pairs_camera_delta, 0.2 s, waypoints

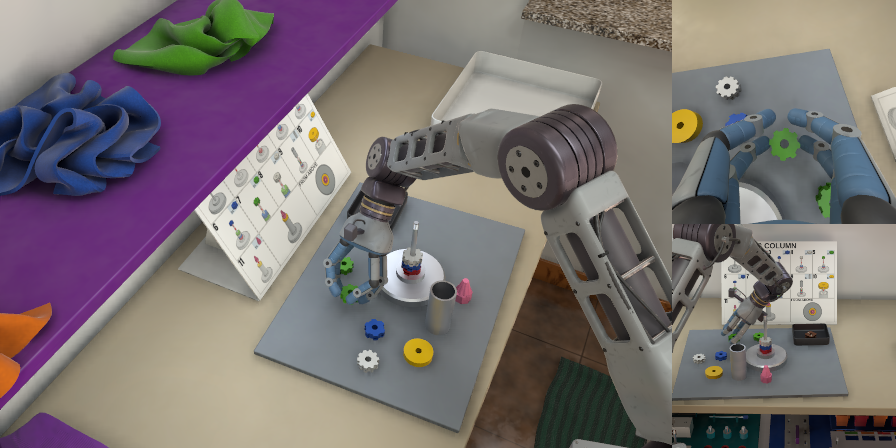R 21 124 1174, -32 93 20, -84 -37 39, 12, tips 18 -16 145, 18 12 143, -18 25 147, -18 -24 147. Base. Camera 1821, -1 -71 -71

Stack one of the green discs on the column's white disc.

position x=+4 y=-32 z=-29 rotation rx=-0.1 ry=-0.2 rz=-0.2 grip=+17 thumb thumb_x=+0 thumb_y=-7 thumb_z=+2 index index_x=+0 index_y=+10 index_z=+4 middle middle_x=+0 middle_y=-3 middle_z=+0 ring ring_x=+0 ring_y=+3 ring_z=+0 | base forward=+0 left=+0 turn_left=+0.0
